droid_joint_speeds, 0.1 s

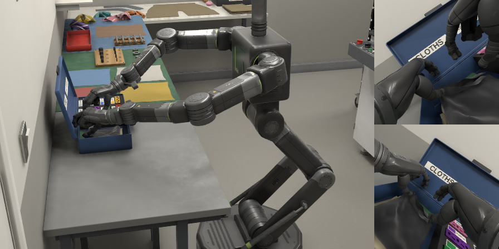R joints 90 23 -104 75 23 -29 86, 695 -30 953, 43 25 -87, 84 24 49, 44, tips 15 17 124, 24 76 125, 6 76 125, -10 40 66, -21 39 59. L joints 78 22 -93 62 -1 -19 91, 743 62 932, 56 -25 -79, -75 25 -62, 44, tips 15 -17 124, 23 -76 125, 7 -77 126, -10 -40 66, -21 -39 60. Torso joints 291. Base. Camera 673 1883 1808, -17 -88 -44, -98 19 -1

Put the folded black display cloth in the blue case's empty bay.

[0.05, 0.02, 0.00, 0.05, 0.06, -0.03, -0.03, 0.54, 0.000, 0.000, 0.000, 0.000, 0.000, 0.000, 0.000, 0.000, 0.000, 0.000, 0.000, 0.000, 0.000, 0.000, 0.000, 0.11, 0.03, -0.08, 0.05, 0.15, -0.02, -0.05, 0.54, 0.000, 0.000, 0.000, 0.000, 0.000, 0.000, 0.000, 0.000, 0.000, 0.000, 0.000, 0.000, 0.000, 0.000, 0.000, 0.000, 0.000, 0.000, 0.00]
